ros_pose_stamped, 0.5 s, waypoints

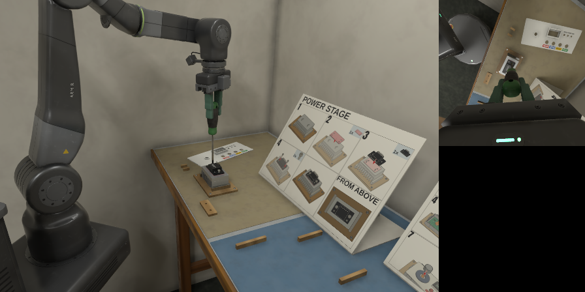R 422 -285 231, 0 0 -100, 96 -29 0, 31. Camera -439 -569 518, 88 27 -40, 30 -95 1
pose: {position: {x: 0.4221, y: -0.2853, z: 0.2308}, orientation: {x: 0.804, y: 0.595, z: 0.000, w: 0.001}}
gripper: {position: 0.0310}

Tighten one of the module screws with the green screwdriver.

pose: {position: {x: 0.4194, y: -0.2820, z: 0.2289}, orientation: {x: 0.993, y: 0.121, z: 0.001, w: 0.002}}
gripper: {position: 0.0215}
